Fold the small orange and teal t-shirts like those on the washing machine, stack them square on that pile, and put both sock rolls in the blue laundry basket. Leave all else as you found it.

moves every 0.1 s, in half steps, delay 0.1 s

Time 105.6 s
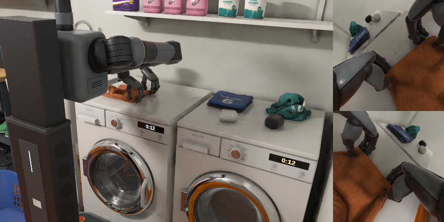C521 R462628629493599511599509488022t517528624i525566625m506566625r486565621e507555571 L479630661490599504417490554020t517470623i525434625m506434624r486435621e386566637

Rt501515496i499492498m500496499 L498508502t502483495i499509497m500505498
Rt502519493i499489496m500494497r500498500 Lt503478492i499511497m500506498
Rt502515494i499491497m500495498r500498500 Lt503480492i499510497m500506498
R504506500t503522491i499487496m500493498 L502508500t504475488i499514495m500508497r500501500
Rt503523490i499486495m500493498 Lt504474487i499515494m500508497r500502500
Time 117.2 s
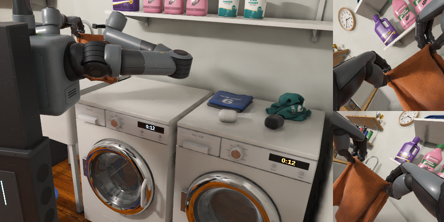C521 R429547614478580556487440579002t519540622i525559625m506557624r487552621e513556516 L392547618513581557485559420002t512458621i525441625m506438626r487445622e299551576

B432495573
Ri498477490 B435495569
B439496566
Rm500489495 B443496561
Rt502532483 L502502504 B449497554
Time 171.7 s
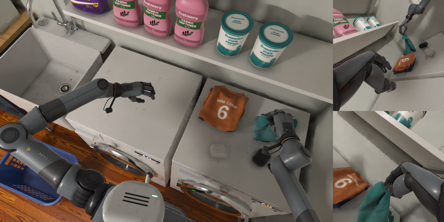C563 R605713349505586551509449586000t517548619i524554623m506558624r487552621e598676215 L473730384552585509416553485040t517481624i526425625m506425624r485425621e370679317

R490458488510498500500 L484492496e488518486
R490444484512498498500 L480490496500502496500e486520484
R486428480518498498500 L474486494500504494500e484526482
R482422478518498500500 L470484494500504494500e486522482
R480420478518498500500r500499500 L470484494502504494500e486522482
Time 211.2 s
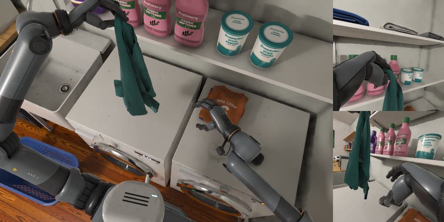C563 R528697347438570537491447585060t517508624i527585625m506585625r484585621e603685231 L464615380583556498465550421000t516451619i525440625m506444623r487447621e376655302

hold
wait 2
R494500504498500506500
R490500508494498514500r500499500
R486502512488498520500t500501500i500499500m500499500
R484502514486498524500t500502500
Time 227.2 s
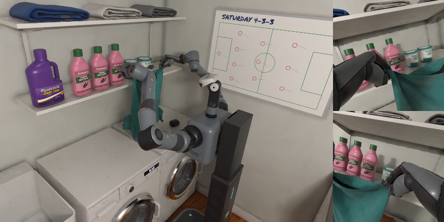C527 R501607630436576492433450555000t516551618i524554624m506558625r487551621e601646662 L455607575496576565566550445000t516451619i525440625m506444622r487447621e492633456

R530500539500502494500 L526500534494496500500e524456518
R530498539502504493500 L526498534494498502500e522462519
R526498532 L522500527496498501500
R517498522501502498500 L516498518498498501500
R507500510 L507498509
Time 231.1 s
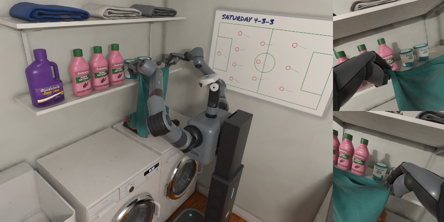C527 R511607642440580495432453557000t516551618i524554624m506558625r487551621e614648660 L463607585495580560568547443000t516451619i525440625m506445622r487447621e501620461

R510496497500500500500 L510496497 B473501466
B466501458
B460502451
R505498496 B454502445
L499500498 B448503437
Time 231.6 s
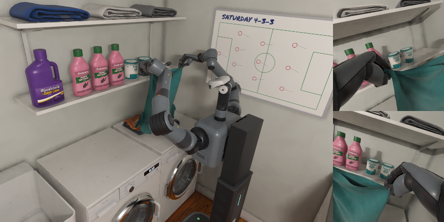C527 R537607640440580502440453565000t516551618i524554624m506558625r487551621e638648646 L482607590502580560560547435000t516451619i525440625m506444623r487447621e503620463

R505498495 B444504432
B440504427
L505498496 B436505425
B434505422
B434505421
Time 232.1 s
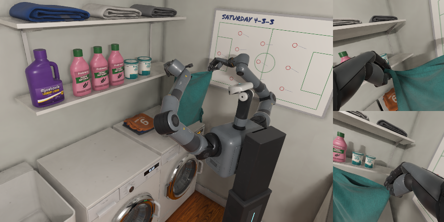C527 R594607624443580520462453580000t516550618i524554624m506558625r487551621e697648594 L527607592520580557538547421000t515451619i525440625m506444623r487447621e510620464

B432505420
B432505420
B434505421
Rm500487494 B436505424
B439505427
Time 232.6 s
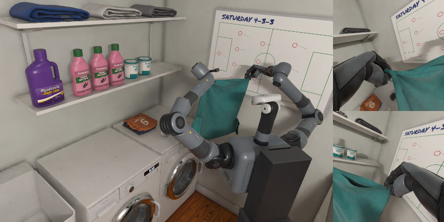C527 R640607593451580535485453587000t516551618i524554624m506558625r487551621e728648543 L566607580534580550515547413000t515451619i525440625m506444623r487447621e515620462

B443504432
B448504439
B453503446
Ri499482492 L495502505 B458503452
B465502460
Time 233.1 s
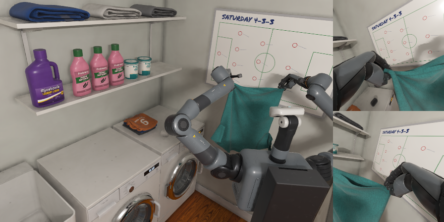C527 R673607555461580546508453588000t515551618i524554623m506558625r487551621e746648484 L599607561546580539493547412000t515451619i525440625m506444623r487447621e519620460

R497500505 L497500503 B472502468
Rt506521488r500499500 B480501477
L495502505 B487501486
R496504507
B499501500
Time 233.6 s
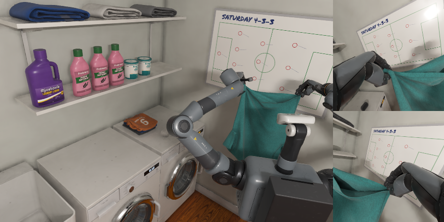C527 R685606535467580550517453586000t515552618i524554624m506558625r487550621e749648457 L611606549550580534483548414000t515451619i525440625m506444623r487447621e521620458

B501501505
Rm500487493 B500501510
R501498498 B500501517
B500501523
R498498499 B500501529
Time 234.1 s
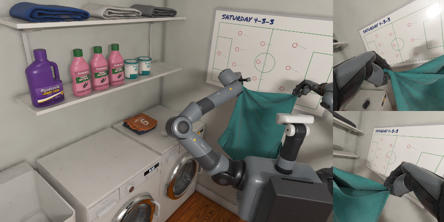C527 R681607537465580549515453587000t516552618i524554624m506558626r487550621e748648461 L607607549549580535486547413000t515451619i525440625m506444623r487447621e520620455

R497500503 L496500501 B500501534
B500501540
L498500501 B500501545
B500501548
B500501552
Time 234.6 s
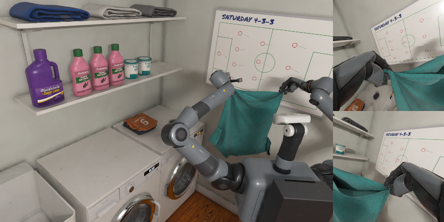C527 R664607544459580544502453588000t516552618i524554624m506558626r487550621e741648477 L589607546543580542498547412000t515451619i525440625m506444623r487447621e516620440

R498500499 B500501557
R498500501 B499501562
L498500499 B499501565
R499498498 B499501569
B500501573
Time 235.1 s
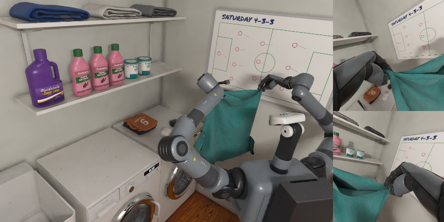C527 R632607550449580532481453586000t516552618i524554624m506558625r487550621e721648507 L560607533532580551519547414000t515451619i525440625m506444623r487447621e514621410

B499501575
B499501577
B499501580
B499501583
B499501585
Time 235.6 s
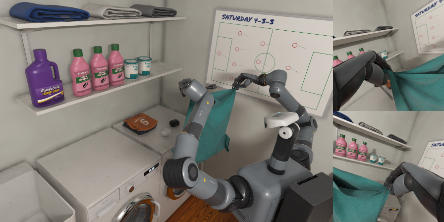C527 R599607547443580518459453578000t516552618i524554624m506558625r487550621e699647527 L533607513518580558541547422000t515450619i525440625m506444623r487447621e519621385

B499501586
Rm500487494 B499501586
B499502587
L501498498 B499502587
L501498498500498500500 B498502586
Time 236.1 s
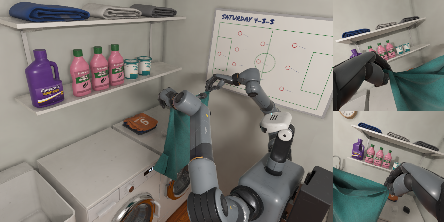C527 R559607533440580499436453561000t516552618i524554624m506557625r487550621e661647545 L508607479499580560563547439000t515450619i525440625m506444623r487447621e536621353

B498502587
R501498498 B499502587
B499502585
B499502582
L500500500 B499502580
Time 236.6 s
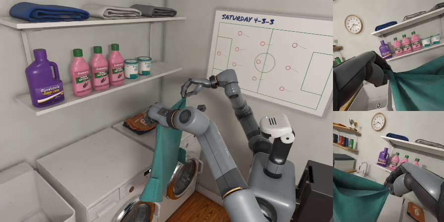C527 R527607506444580480420453538000t516552618i524554624m506557625r487550621e619647550 L496607438479580557580547463000t515450619i525440625m506444623r487447621e562621329

B499502578
B499502575
B499502572
B499502570
R501500502 B499502566
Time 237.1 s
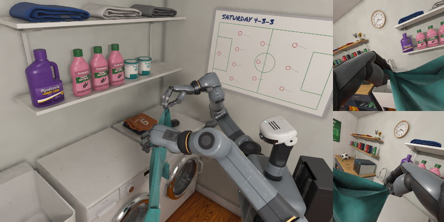C527 R507607474452580465413453514000t516552618i524554624m506557626r487550621e582647543 L496607401464580548587547487000t515450619i525441625m506444623r487447621e591621315

B499502562
B500503557
B500503554
L501500502 B499503548
R501500502 B499503544
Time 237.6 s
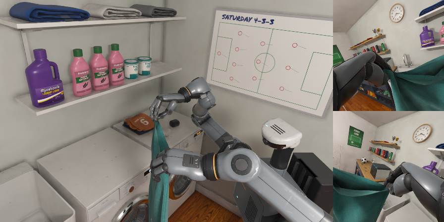C527 R498607446461580455412453493000t516552618i524554624m506557626r487550621e555647530 L504607371454580539588547508000t515450619i525441625m506444623r487447621e616621310

L501498504 B500503540
B500503535
B499503528
B499503523
R501500504 B499503519
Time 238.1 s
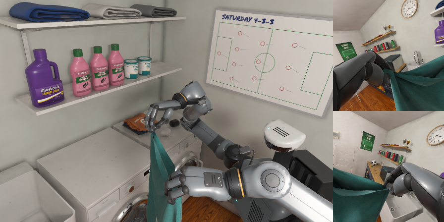C527 R495607427468580450414453481000t516552618i524554624m506557626r487550621e541647519 L512607355449580532586547520000t515450619i525441625m506444623r487447621e632620310

B499503514
L501500502499502498500 B499503508
B499503501
L498500501500500500500 B502503493
B506503483
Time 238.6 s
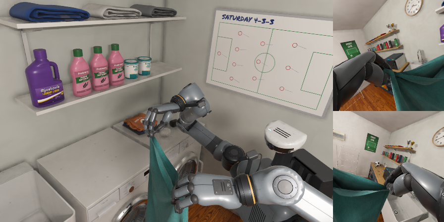C527 R495607422470580448415453477000t516552618i524554624m506557626r487550621e536648515 L515607350448580530585547523000t515450618i525441625m506444623r487447621e637620311

R498500501 B511502469
L494502502 B516502455
R495502505 B521501444
B524500432
L497500503 B528499420
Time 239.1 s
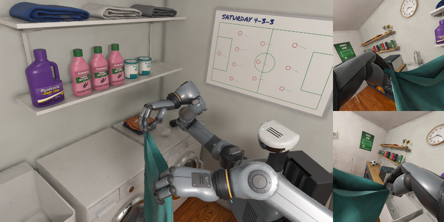C527 R489607430466580451413453483000t516552618i524554624m506557626r487550621e537648520 L503607357450580534587547517000t515450618i525441625m506444623r487447621e621620308

B532498414
R499500504 B535498408
B537497406
L499500502 B539496403
B540495401
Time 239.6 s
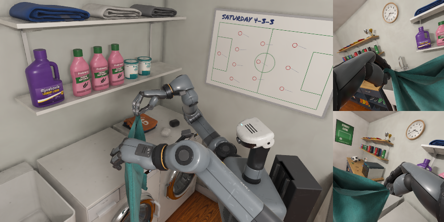C527 R479607462455580461412453506000t516552618i524554624m506557626r487550621e549648536 L473607387461580545588547494000t515450618i525441625m506444623r487447621e576620310

B540495404
B540495409
B539495413
B536495419
B534496426
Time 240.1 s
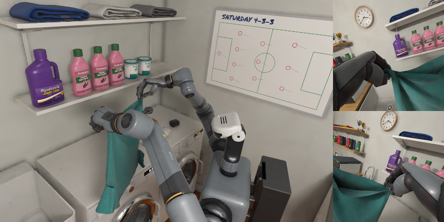C527 R478607503445580477418453534000t516552618i524554624m506557626r487550621e568648551 L450607434477580555582547466000t514450618i525441625m506443623r487447621e522620328

R504498499 B531496436
B527496443
R501498498 B523497452
L503498495 B519497464
R501498496 Lt507479488 B514497475
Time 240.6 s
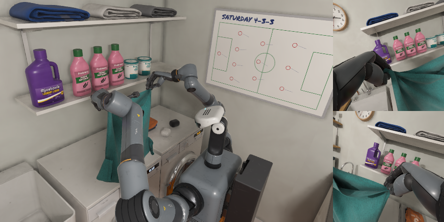C527 R487607534441580492429453553000t516552618i524554624m506557626r487550621e587648558 L442607475491580559571547447000t514450618i525441625m506443623r487447621e484620355

B509498484
R500498494 L502498493 B504498494
hold
hold
hold
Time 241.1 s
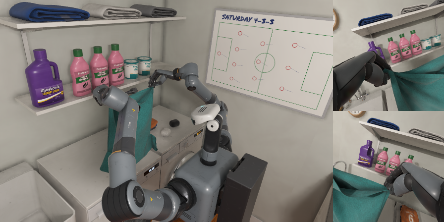C527 R488607539440580494432453556000t516552618i524554624m506557626r487550621e588648559 L441607481494580560568547444000t514450618i525441625m506443623r487447621e480620359

hold
hold
hold
hold
B500500500
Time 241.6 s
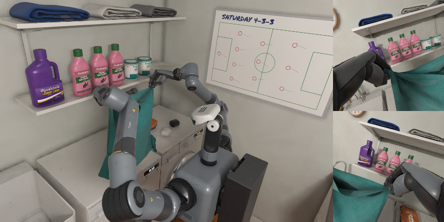C527 R489607539440580494432453556000t516552618i524554624m506557626r487550621e588648559 L441607481494580560568547444000t514450618i525441625m506443623r487447621e480620359

hold
hold
hold
hold
hold
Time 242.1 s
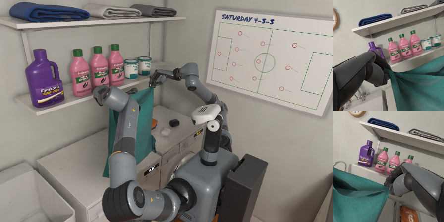C527 R489607539440580494432453556000t516552618i524554624m506557626r487550621e588648559 L441607481494580560568547444000t514450618i525441625m506443623r487447621e480620359

hold
hold
hold
hold
hold
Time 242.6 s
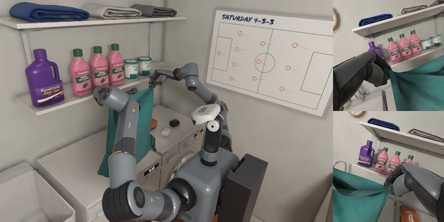C527 R489607539440580494432453556000t516552618i524554624m506557626r487550621e588648559 L441607481494580560568547444000t514450618i525441625m506443623r487447621e480620359

hold
hold
hold
R500512500 L502512501
R502526499499500498500 L502526501498500501500
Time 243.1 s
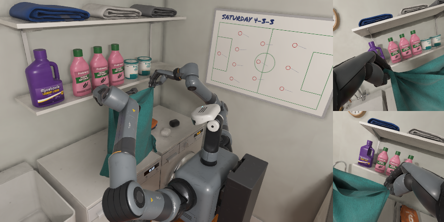C527 R489607539440580494432453556000t516552618i524554624m506557626r487550621e589648559 L442607481494580560568547444000t514450618i525441625m506443623r487447621e480620358

R502540501 L503540503498500499500
R503550503499502496500 L503548503498500499500
R503554503501502496500 L503554503496500499500
R502554501 L503554503
R504554501499500496500 L505554505498498499500
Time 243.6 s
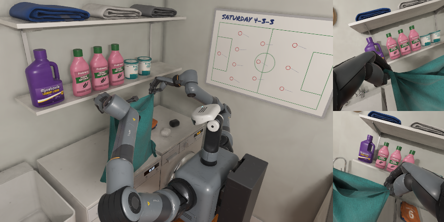C527 R489618539442581495431455557000t515552618i524554624m506557626r487550621e594652559 L442618482494582558569545443000t514450618i525441625m506443623r487447621e477624356

R504554501498502494500 L505554505496498499500
R503552503 L504554505
R503554503501502496500 L503554503498500499500
R502554501 L503554503498500499500
R502552501499500496500 L503554503496500499500
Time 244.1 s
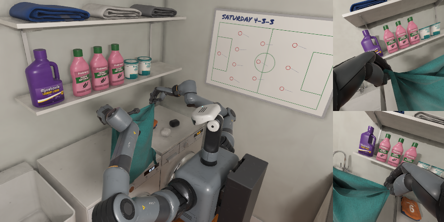C527 R490633540445583495430457557000t516552618i524554624m506557626r487550621e602658558 L444633483494583555570543443000t514450618i525441625m506443623r487447621e473629355

R503552503499500496500 L504554505496500499500
R503552503501502496500i499482491 L505552505496498499500
R502550501 L505548503
R502544501499500498500e475568507 L503544503498500499500
R501532502501500498500e411630517 L501536502
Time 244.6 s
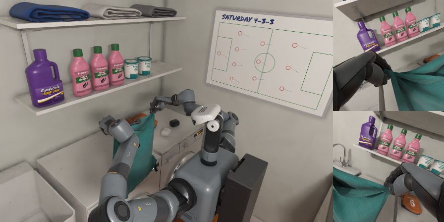C527 R491648540448585496430459558000t515552618i524553624m506558626r487550621e604670558 L445648484494585552571541442000t514450618i525441625m506443623r487447621e471632354

R498520507504500499500e366658503 L501526504
R497516503e343650474 L499520502498500499500
R501520496499500496500e344626449 L500516500
R502518493e378588443 L502514499
R501514496e414556448 L504514499
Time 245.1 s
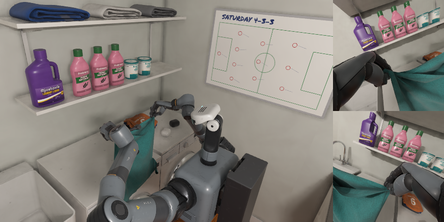C527 R491654541448585496429460558000t515553618i524553624m506558626r487550621e574702553 L445655485495586551571539441000t514450618i525441625m506443623r487447621e470633355

R501516498501502498500e429544448 L504516501e494506502
R502524499e427548435 L503524503498500501500e488514503
R500532500e427550419 L501534504e483518505
R500536500499500496500e438544414 L501538502498500499500e483520505
R499534498e454534426 L502532501e487516506
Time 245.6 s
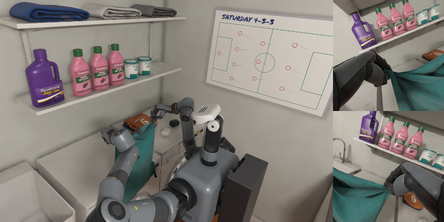C527 R492660541449586496429461559000t515553618i524553624m506558626r487550621e553716535 L446661485494586550571539441000t514450618i525441625m506443623r487447621e468635355

R502530499501502496500e470524440 L502528501499500498500e491512505
R502518499e484512465 L503516503e495506504
Le499502502
hold
hold
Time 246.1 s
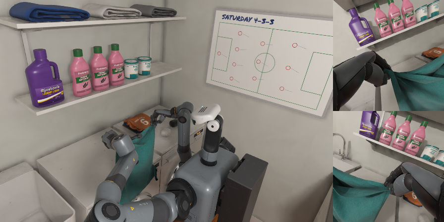C527 R492667541451587496429463559000t515553618i524553624m506558626r487550621e546722522 L446666486495587549571538441000t514450618i525441625m506443623r487447621e466637356

Rm500486493
L502500499
hold
R500498500
hold
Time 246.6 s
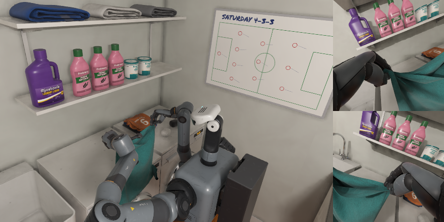C527 R492667541451587496429463559000t515553618i524553624m506558626r487550621e546722522 L446667486495587549571538441000t514450618i525441625m506443623r487447621e466637356

hold
hold
hold
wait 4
B503500500
B512500499
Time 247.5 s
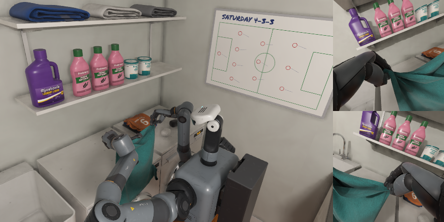C527 R492667541451587496429463559000t515553618i524553624m506558626r487550621e546722522 L446667486495587549571538441000t514450618i525441625m506443623r487447621e466637356

B525500499
B538500500
B549500500
B557500499
B561500498
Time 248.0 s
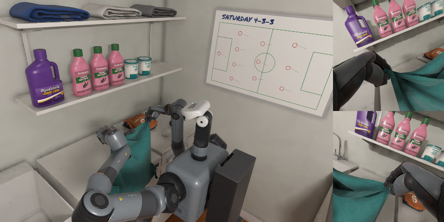C527 R481666551451587497429463560000t515553618i524553624m506558626r487550621e534722532 L435666496495587549571538440000t514450618i525441625m506443623r487447621e453637367

B560500498
B557500497
B549500497
B539500497
B526500499
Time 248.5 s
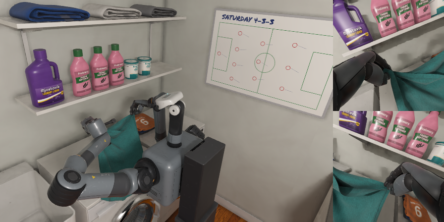C527 R457667572452587497430463561000t515553618i524553624m506558626r487550621e511722552 L410667518496587549570537439000t514450618i525441625m506443623r487447621e429637387

B513500500
hold
hold
R503498497501500502500
hold
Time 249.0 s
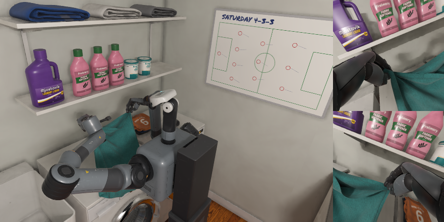C527 R453666576451587497430463561000t515553618i524553624m506558626r487550621e506722557 L406666521496587549570538440000t514450618i525441625m506443623r487447621e423637392

hold
hold
hold
hold
hold
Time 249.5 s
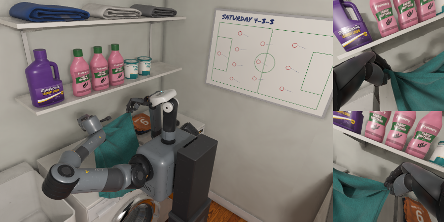C527 R452667577451587497430462561000t515553618i524553624m506558626r487550621e506722557 L406667522496587549570538439000t514450618i525441625m506443623r487447621e423637392

hold
hold
hold
hold
R500500500
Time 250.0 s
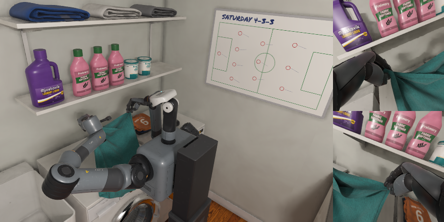C527 R453667577451587497430462561000t515553618i524553624m506558626r487550621e506722557 L406667522496587549570538439000t514450618i525441625m506443623r487447621e423637392

R498500501
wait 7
R502500499
hold
hold
hold
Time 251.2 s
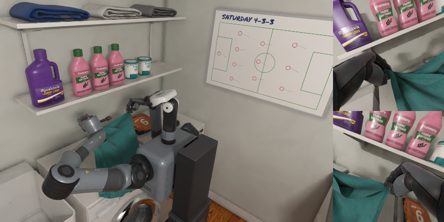C527 R452667577451587497430462561000t515553618i524553624m506558626r487550621e506722557 L406667522496587549570538439000t514450618i525441625m506443623r487447621e423637392

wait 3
R493500498e505500505
R484502494e512500511
R473504493e518498520
R466504491e522496525
R466504491e520494526
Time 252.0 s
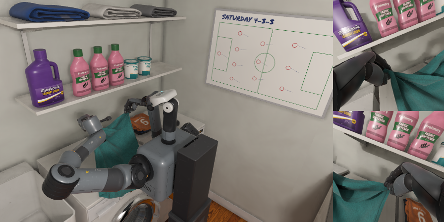C527 R448667575451587497430463561000t515553618i524553624m506558626r487550621e509722559 L406667522496587549570538439000t514450618i525441625m506443623r487447621e423637392

R466504489e508494514
R464504490
R466504489
R471504492
R479502493
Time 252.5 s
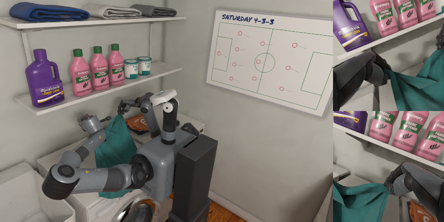C527 R439668573451587497430463561000t515553618i524553624m506558626r487550621e510720562 L406667522496587549570538439000t514450618i525441625m506443623r487447621e423637392

hold
hold
R500500500
hold
hold
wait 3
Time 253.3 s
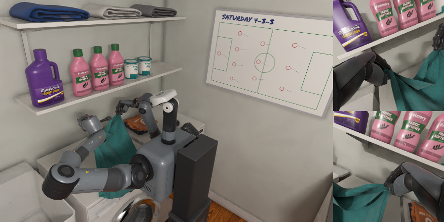C527 R436669572451587497430462561000t515553618i524553624m506558626r487550621e509720562 L406667522496587549570538439000t514450618i525441625m506443623r487447621e423637392

R502498501 L497500497506506498500
R503500503 L492502494513510496500
R503502503 L485504490519514494500
R503502503 L480506489523518493500
R502504506 L476508490527518494500e513530473
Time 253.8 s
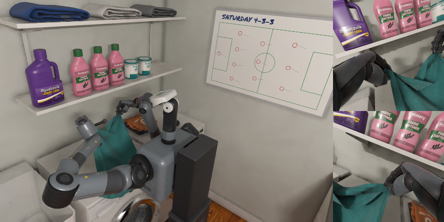C527 R437669573451587497430462561000t515553618i524553624m506558626r487550621e510721562 L404667521503581558566542438000t514450618i525441625m506443623r487447621e424642388

R502506508 L477510494527518494500e510520483
R502506508 L482510497521516494500e502516491
R502504508 L488506501513512496500e493518498
R502504506 L487506499512510497500e491526496
R503504503 L489506499512510497500e487538499
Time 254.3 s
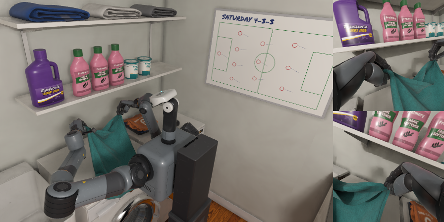C527 R438670575451587497430462561000t515553618i524553624m506558626r487550621e511722562 L399669521516567572559552438000t514450618i525441625m506443623r487447621e424650384

R502506506 L486512502510508497500e484544501
R503510510 L483514507508506498500e479542508
R500514515500498500500 L485518515499500498500
R497516518 L487520520488492501500
R497518520 L487518518483486505500
